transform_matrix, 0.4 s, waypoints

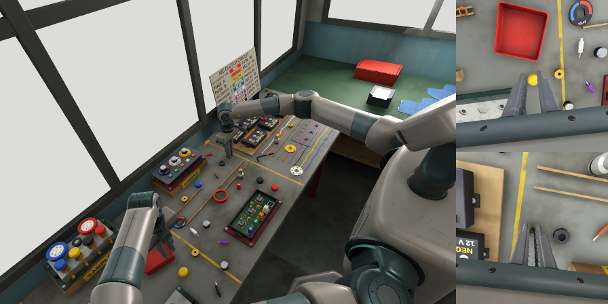R 756 -226 18, 0 0 -100, -2 100 0, 10. L 599 327 113, 0 0 -100, 0 -100 0, 20. Camera 166 483 907, 47 -56 -69, -81 -59 -7
right matrix: -1.000 -0.021 0.001 0.756 -0.021 1.000 0.001 -0.226 -0.001 0.001 -1.000 0.018; gripper: 0.010
left matrix: 1.000 -0.003 0.001 0.599 -0.003 -1.000 -0.003 0.327 0.001 0.003 -1.000 0.113; gripper: 0.020

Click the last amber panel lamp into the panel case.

right matrix: -1.000 -0.021 0.002 0.755 -0.021 1.000 0.001 -0.225 -0.002 0.001 -1.000 0.055; gripper: 0.000
left matrix: 1.000 -0.003 0.001 0.599 -0.003 -1.000 -0.002 0.327 0.001 0.002 -1.000 0.113
